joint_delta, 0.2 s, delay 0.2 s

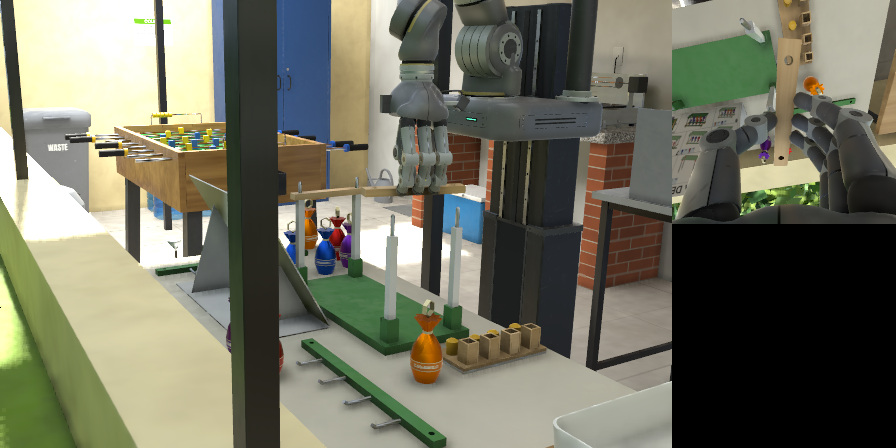R joints -9 23 30 126 -28 38 -38, 412 257 328, 2 5 -100, 18 98 5, 18, tips 0 -21 174, 30 20 178, 0 20 177, -30 20 178. Torso joints 935. Base. Camera 1113 1334 551, -44 -87 -23, -89 45 1

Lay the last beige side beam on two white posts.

R530487523591493426426485t500521491i500488496m500489496r500488495 B500500500
